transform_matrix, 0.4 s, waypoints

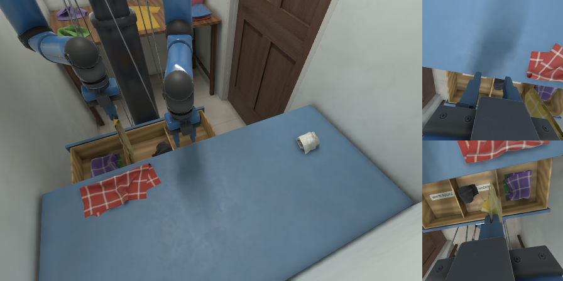R 288 -107 933, 0 0 -100, 0 -100 0, 3. L 450 87 891, -1 -1 -100, 0 -100 1, 44. Base. Camera 868 -17 1444, -55 27 -79, 41 91 2
right matrix: 1.000 -0.001 0.000 0.288 -0.001 -1.000 -0.001 -0.107 0.000 0.001 -1.000 0.933; gripper: 0.003
left matrix: 1.000 -0.005 -0.007 0.450 -0.005 -1.000 -0.006 0.087 -0.007 0.006 -1.000 0.891; gripper: 0.044
base: 0.000 0.000 0.000

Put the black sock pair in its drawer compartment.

right matrix: 1.000 -0.001 0.000 0.287 -0.001 -1.000 0.002 -0.098 0.000 -0.002 -1.000 0.933; gripper: 0.000
left matrix: 1.000 -0.005 -0.005 0.460 -0.005 -1.000 -0.005 0.089 -0.005 0.005 -1.000 0.892
